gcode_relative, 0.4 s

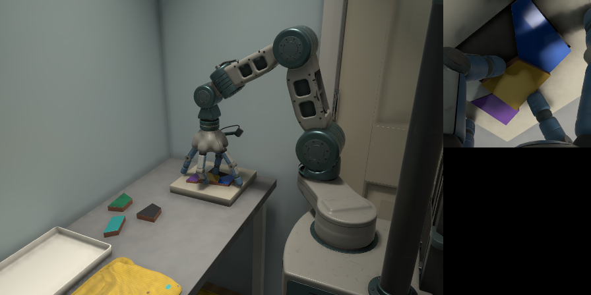R 490 -123 44, 0 2 -100, -1 100 2, 42, tips 0 -31 157, 98 0 156, 0 30 157, -98 0 156. Camera -19 801 579, 42 -82 -38, -89 -45 -2

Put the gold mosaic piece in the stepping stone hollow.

G91 G1 X0.1 Y-0.5 Z-2.0 A0.8 B0.3 C-0.2 S27.2
M100 (thumb) 0.0 -4.1 1.7
M100 (middle) 0.0 5.8 2.7
